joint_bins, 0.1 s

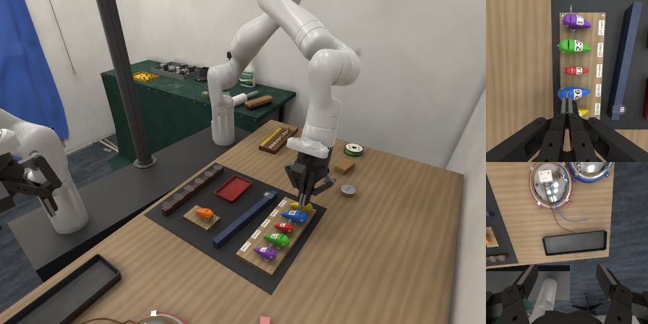R joints -71 31 -86 90 31 88 164, 419 -443 272, 0 0 -100, 0 -100 0, 85. L joints 11 46 -18 68 2 62 59, 616 63 103, 2 -21 -98, -99 -11 0, 0. Camera 859 -437 576, -55 61 -56, 75 66 -1

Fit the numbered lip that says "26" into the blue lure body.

128 128 128 128 128 128 128 255 128 129 128 128 128 127 128 0
